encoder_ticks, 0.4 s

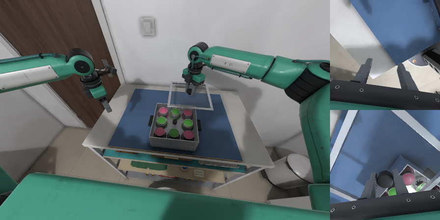R joints 98 23 -95 84 -82 89 -74, 648 -77 174, 0 0 -100, -71 -70 0, 33. L joints 115 68 -108 123 101 -89 8, 469 326 194, 0 -1 -100, -71 -71 0, 56. Torso joints 657. Base. Camera 135 10 566, 67 7 -74, 11 -99 0
3163,2312,970,3001,1110,3062,1202,33,3362,2817,816,3442,3195,1036,2142,56,657,0,0,2048

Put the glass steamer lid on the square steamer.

3170,2313,982,3175,1114,3054,1382,23,3361,2817,816,3443,3195,1037,2142,56,657,0,0,2048
